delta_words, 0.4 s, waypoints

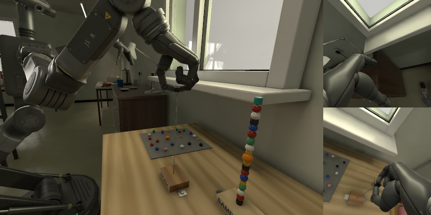R 41 54 362, -2 99 14, 99 0 11, 3, tips 18 33 106, 18 58 108, 7 44 67, -10 42 60, -22 40 55. L -248 -47 1020, 0 100 0, -74 0 -67, 96, tips 15 12 123, 21 -106 124, 4 -106 125, -13 -107 122, -28 -104 102. Camera 315, 0 25 97, 100 -2 0

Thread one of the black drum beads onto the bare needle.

R down 4 near 1 close 3t499501500i501497499m500500499r500500500l500500499 L right 0 tipaway 0
